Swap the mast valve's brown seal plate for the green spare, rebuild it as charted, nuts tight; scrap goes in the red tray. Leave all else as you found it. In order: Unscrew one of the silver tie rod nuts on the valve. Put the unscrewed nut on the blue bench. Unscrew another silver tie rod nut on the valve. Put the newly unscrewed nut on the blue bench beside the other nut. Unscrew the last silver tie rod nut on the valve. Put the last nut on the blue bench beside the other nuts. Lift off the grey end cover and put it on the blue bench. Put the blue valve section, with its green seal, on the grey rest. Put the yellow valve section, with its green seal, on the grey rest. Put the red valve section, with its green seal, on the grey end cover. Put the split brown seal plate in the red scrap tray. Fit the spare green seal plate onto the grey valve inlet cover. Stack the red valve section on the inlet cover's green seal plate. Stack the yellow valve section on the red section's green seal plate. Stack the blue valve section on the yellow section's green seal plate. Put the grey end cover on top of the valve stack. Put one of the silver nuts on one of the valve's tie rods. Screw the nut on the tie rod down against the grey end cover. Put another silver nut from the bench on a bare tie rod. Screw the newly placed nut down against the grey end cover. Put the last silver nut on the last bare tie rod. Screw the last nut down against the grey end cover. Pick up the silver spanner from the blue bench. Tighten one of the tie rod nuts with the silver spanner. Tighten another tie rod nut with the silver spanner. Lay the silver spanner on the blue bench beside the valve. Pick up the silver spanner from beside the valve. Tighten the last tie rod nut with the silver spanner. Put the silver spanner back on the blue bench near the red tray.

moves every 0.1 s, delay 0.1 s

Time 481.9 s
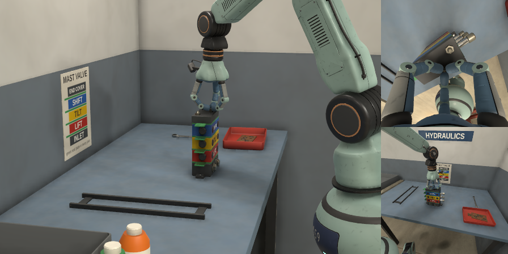C513 R514583665498600503600502500007t500489632i510506632m489506632e563484600

R500502500499557502500t500511492i484492487m514491488
R500502500499552502500t500509494i487493490m511493491
R500501500499533501500t500503498i495498497m504498497
R500501500500512500500t500499500i501500500m499501500
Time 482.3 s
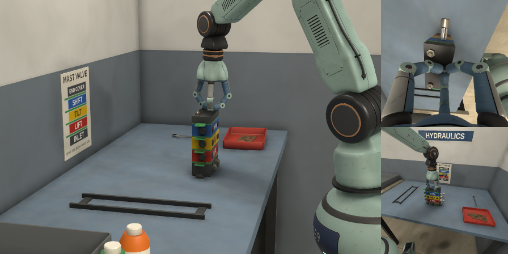C513 R514583665498600503575504434007t500488632i510506632m489506632e563484600

Rt500497500i503502500m497502500
Rt500495500i505503500m496503500
Rm497502500
Rt500497500
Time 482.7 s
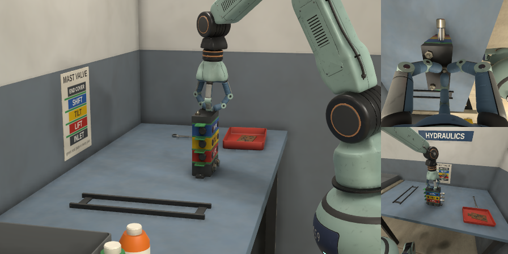C513 R514583665498600504575504433016t500484632i514508632m486508632e563484600

hold
Rm499500500
Rm499500500
R500499500500496500500m499500500
R500498500500476500500m500500501
R500498500501455499500
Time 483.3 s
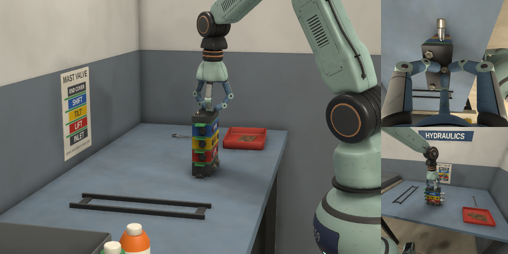C513 R514583665498600503580504440019t500483632i515509632m485508632e563483600

R500499500501446498500
R500500499501443498500
R500500500501443498500
R500500500502443498500
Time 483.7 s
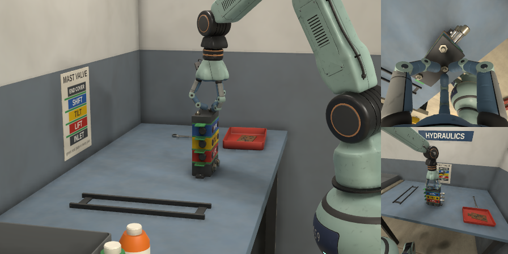C513 R514583665498600503598502518019t500483632i515509632m485508633e563483600

R500500500502443498500
R500500500501443498500
R500500500501443498500
R500500500501443498500
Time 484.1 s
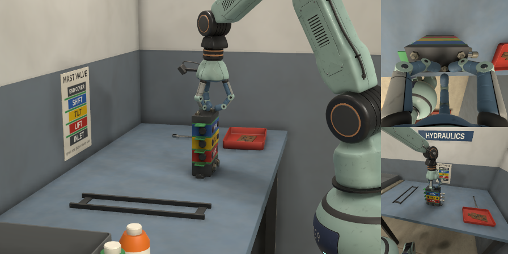C513 R514583665497600504550498586019t500483632i515509632m485508633e563483600

R500500500501442497500
R500500500501443497500
R500500500501442498500
R500500500501443498500
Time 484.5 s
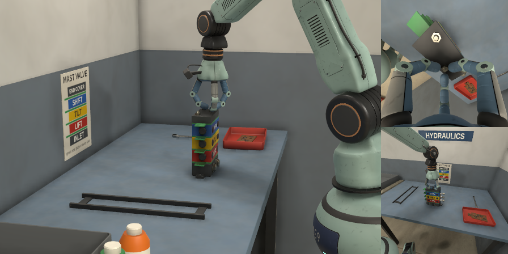C513 R514583665498600503466496594019t500483632i515509632m485508633e563483600

R500500500501443498500
R500500500501442498500
R500500500501442498500
R500500500502443498500
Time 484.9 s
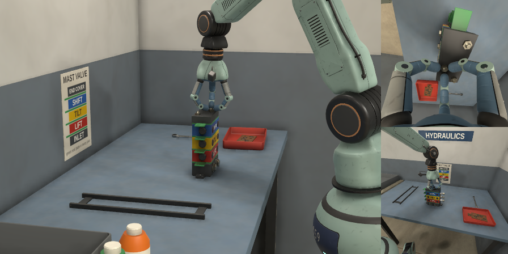C513 R514583665498600503406497534019t500483632i515509632m485508633e563483600

R500500500502443498500
R500500500501443497500
R500501500501443497500
R500502500501442498500t500505500i496498500m505497500
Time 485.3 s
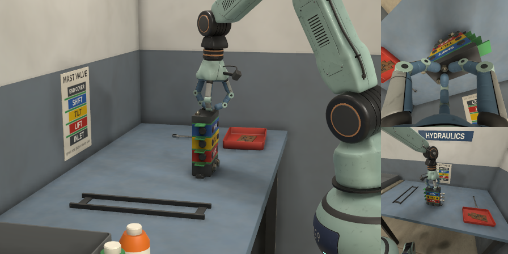C513 R514583665498600504413500450019t500483632i515509632m485508633e563483600

R500502500501443498500
R500501500501446498500i496498500
R500501500501467499500t500504500i496497500m501500499
Rt500499500i496497500
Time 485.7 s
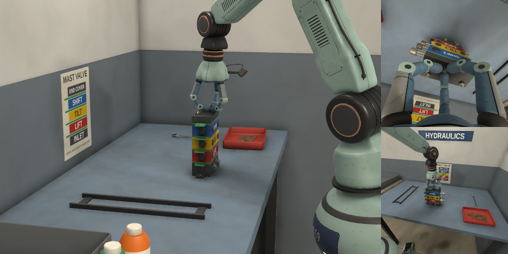C513 R514583665498600503476503403010t500487632i511507632m489506633e563484600

R500500500500498500500t500501499i497498498m504498498
Rt500502498i496498497m506497497
Rt500503498
R500501501500505500500
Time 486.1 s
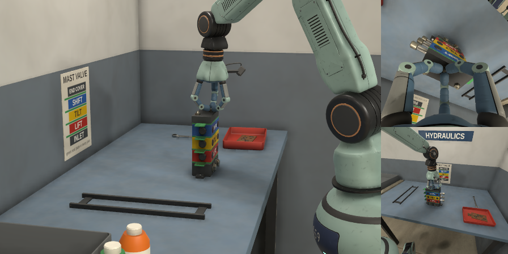C513 R514583665497600504480503402008t500488632i510506632m490506632e563483600

R500501500500525501500i496498497
R500501500499546502500m504497498
R500501500498555502500
R500501500498558502500
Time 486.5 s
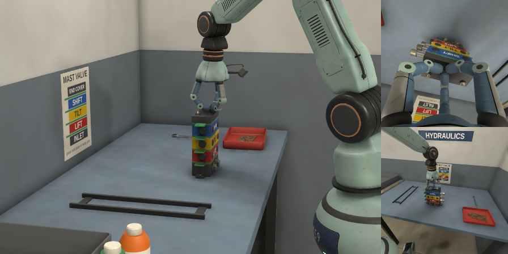C513 R514583665497600504437501422008t500488632i510506632m490506632e563483600

R500501500499557502500t500503499m505496497
R501501500499558502500t500504498i495497496m506495496
R501502500499558502500i494496495
R500502500498559502500t500505498i493496495m507494495
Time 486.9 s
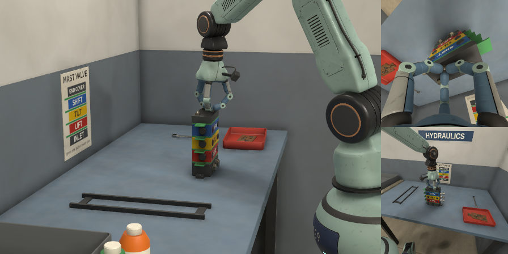C513 R514583665498600504400498497008t500488632i510506632m490506633e563483600

R500502500498558503500t500505497i492495494m508494494
R501502500499557502500
R501502500499557502500t500506496i491495492m509493493
R500502500498558502500
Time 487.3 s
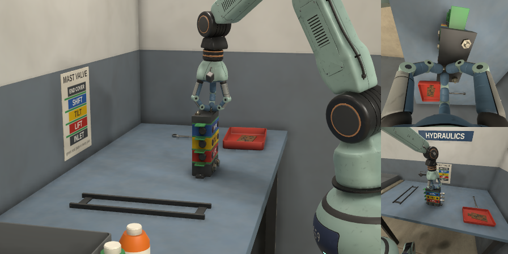C513 R514583665498600504434496575008t500488632i510506632m490506632e563484600

R500502500498557502500t500507496i489494491m510492492
R500502500499558502500
R500502500499557502500t500508495i488493490m511491491
R500502500499557503500
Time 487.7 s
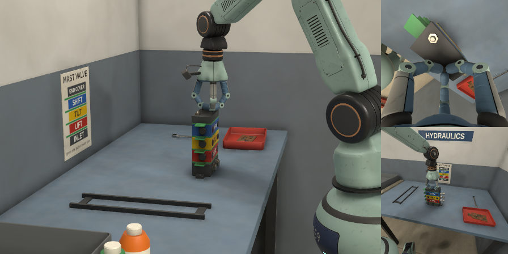C513 R514583665498600503515497599008t500488632i510506632m490506632e563484601

R500502500499558503500t500509494i487492489m513490490
R500502499499558502500
R500502499499557502500t500510493i486492487m514490489
R500502500499558502500
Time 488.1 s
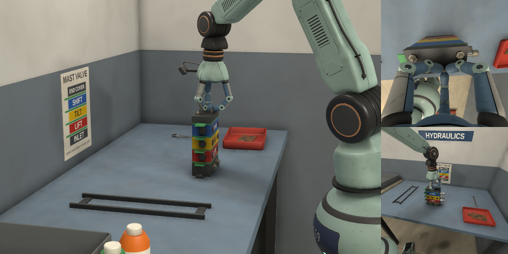C513 R514583665498600504585500553008t500488632i510506632m490506632e563484600

R500502500499558502500t500511492i484491486m515489488
R500502500499557502500
R500502500499557502500t500513491i483490484m516488486
R500502500499554502500t500510493i487492489m513491490
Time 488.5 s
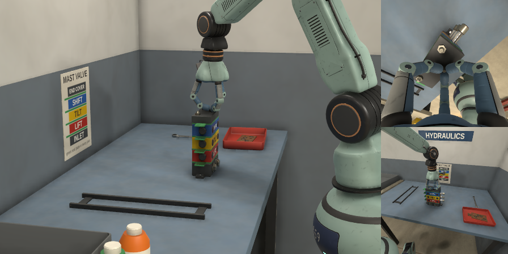C513 R514583665498600504595503469007t500488632i510506632m490506632e563484600

R500501500499535502500t500503498i495497497m505497497
Rt500499500i501501500m499500500
R500501500500502500500t500497500i503502500m497502500
Rt500495500i504503500m496503500
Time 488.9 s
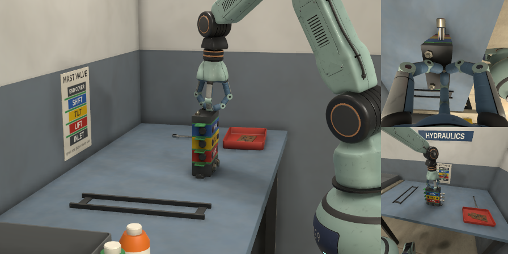C513 R514583665497600503575504433008t500487632i510506632m490506632e563484600

Rt500496500
Ri503501500m497502500
Ri502501500
hold
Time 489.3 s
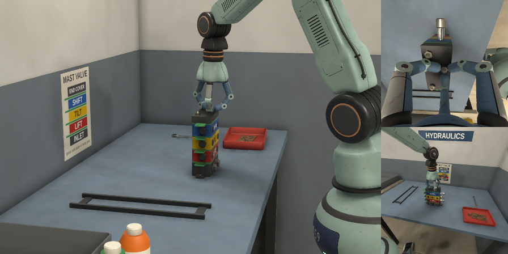C513 R514584665498600503574504433018t500483632i514508632m485509632e563484600

hold
R500499500500496500500
R500499500501476499500
R500498500501454498500
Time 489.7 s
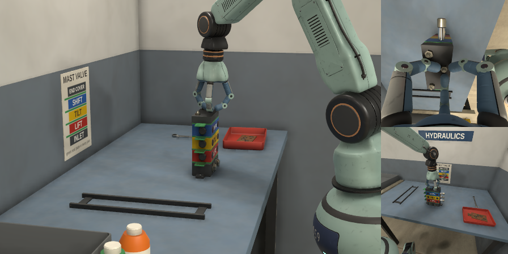C513 R514583665498600504584504446019t500483632i515509632m485509632e563483600

R500499500501445498500
R500500500501443498500
R500500500501442498500
R500500500501442498500
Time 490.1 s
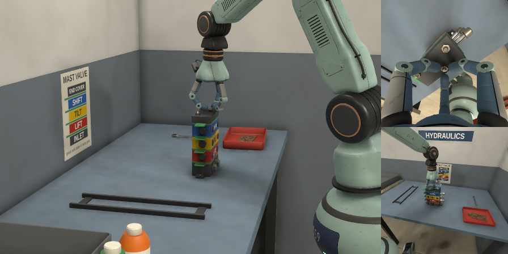C513 R514583665498600503596501529019t500483632i515509632m485509632e563483600

R500500500501444498500
R500500500501444498500
R500500500501443498500
R500500500501443498500
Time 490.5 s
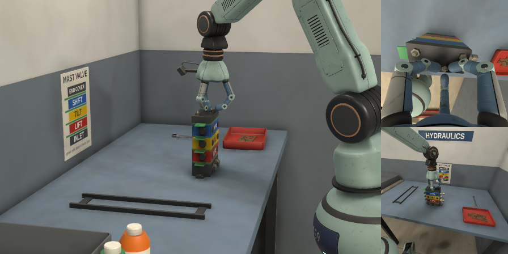C513 R514583665498600503540498592019t500483632i515509632m485509632e563483600

R500500500501444498500
R500500501501443498500
R500500501501443498500
R500500500501443498500
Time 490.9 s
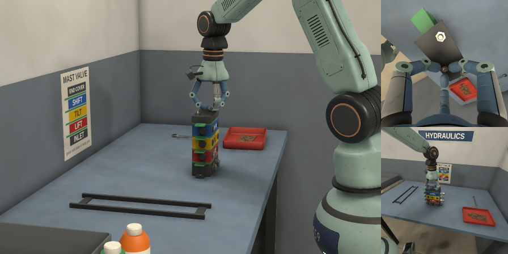C513 R514583665498600503455496589019t500483632i515509632m485509632e563484600

R500500500501443498500
R500500500502442498500
R500500500502443498500
R500500499501444498500
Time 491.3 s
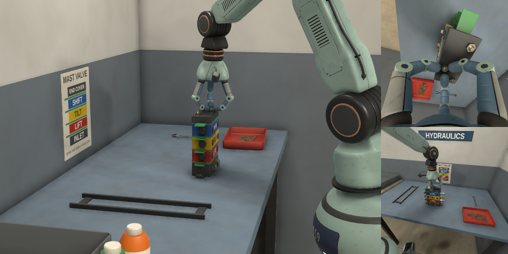C513 R514583665497600504403497524019t500483632i515509632m485509632e563483600

R499500500501442497500
R500500500501443497500
R500501500501444498500
R500502500501444498500t500505500i496498500m504498500
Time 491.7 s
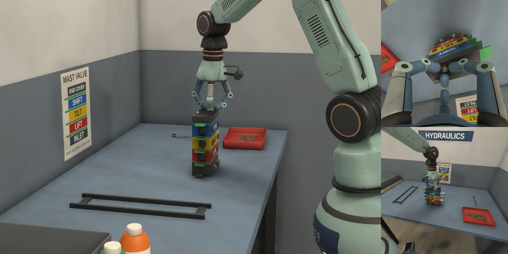C513 R514583665498600503419500441019t500483632i515509632m485509632e563484600

R500502500501442498500
R500501500501446498500i496498500m504498500
R500501500501467499500t500504500i496497500m504497500
R500501500501489500500t500498500i496497500m504497500
